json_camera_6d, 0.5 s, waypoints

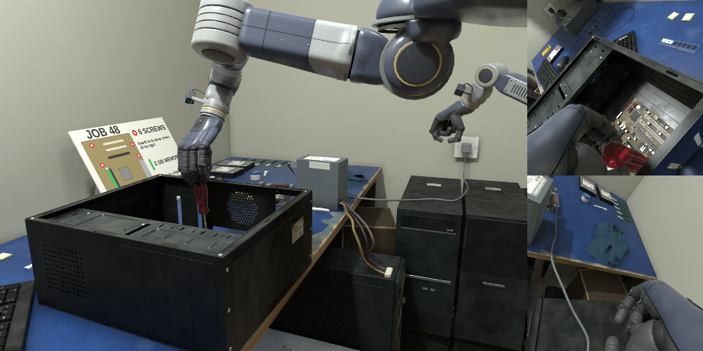R 568 -99 1298, 2 97 23, -54 -19 82, 8, tips 18 31 106, 18 63 108, 7 43 74, -10 40 66, -22 39 60. L -147 3 962, 12 94 32, 62 -32 72, 22, tips 14 -30 124, 21 -69 125, 3 -65 125, -13 -62 121, -28 -65 109. Base. Camera 411, -2 -97 -24
{"right": {"position": [0.568, -0.099, 1.298], "rotation": [-0.840, 0.140, -0.524, -0.542, -0.185, 0.819], "gripper": 0.008, "thumb": [0.018, 0.031, 0.106], "index": [0.018, 0.063, 0.108], "middle": [0.007, 0.043, 0.074], "ring": [-0.010, 0.040, 0.066], "little": [-0.022, 0.039, 0.060]}, "left": {"position": [-0.147, 0.003, 0.962], "rotation": [-0.774, -0.112, 0.623, 0.622, -0.320, 0.715], "gripper": 0.022, "thumb": [0.014, -0.030, 0.124], "index": [0.021, -0.069, 0.125], "middle": [0.003, -0.065, 0.125], "ring": [-0.013, -0.062, 0.121], "little": [-0.028, -0.065, 0.109]}, "base": [0.000, 0.000, 0.000]}

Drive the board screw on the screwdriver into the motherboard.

{"right": {"position": [0.567, -0.100, 1.298], "rotation": [-0.840, 0.141, -0.524, -0.542, -0.185, 0.819], "gripper": 0.008, "thumb": [0.018, 0.031, 0.106], "index": [0.017, 0.064, 0.108], "middle": [0.006, 0.043, 0.073], "ring": [-0.010, 0.040, 0.065], "little": [-0.021, 0.039, 0.059]}, "left": {"position": [-0.148, 0.005, 0.961], "rotation": [-0.028, -0.301, 0.953, 0.997, -0.079, 0.005], "gripper": 0.007, "thumb": [0.020, -0.066, 0.108], "index": [0.020, -0.041, 0.114], "middle": [0.005, -0.054, 0.120], "ring": [-0.013, -0.063, 0.121], "little": [-0.028, -0.066, 0.109]}, "base": [0.000, 0.000, 0.000]}
